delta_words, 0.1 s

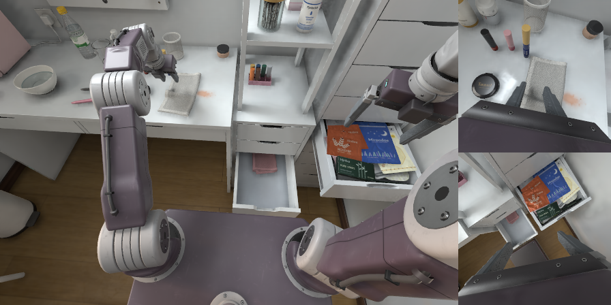R 337 371 290, 7 98 16, 91 0 -41, 110. L -239 548 687, 3 88 48, 100 0 -8, 43. Camera 1375, 0 85 52, 100 0 0

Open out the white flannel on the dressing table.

R near 1 tipaway 0 L right 3 down 14 near 43 tipnear 5 close 33
